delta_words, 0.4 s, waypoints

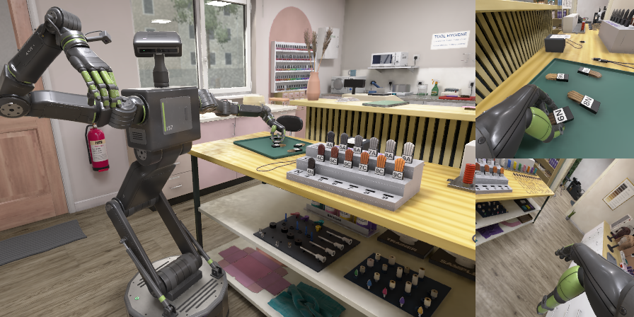R -347 69 771, 0 100 0, 81 0 -59, 96, tips 15 -12 123, 21 106 124, 4 106 125, -13 107 122, -28 104 102. L 230 402 1730, -16 84 -52, -96 0 29, 16, tips 15 -24 124, 15 -67 126, 6 -43 74, -10 -40 66, -21 -39 59. Base. Camera 421, -1 28 96, 100 2 0

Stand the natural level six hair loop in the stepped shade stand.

R away 1 tipaway 0 L right 3 up 24 near 13 tipaway 2 cw 1 close 15t500496499i501505499m500500495r500500496l501500495 B500500500
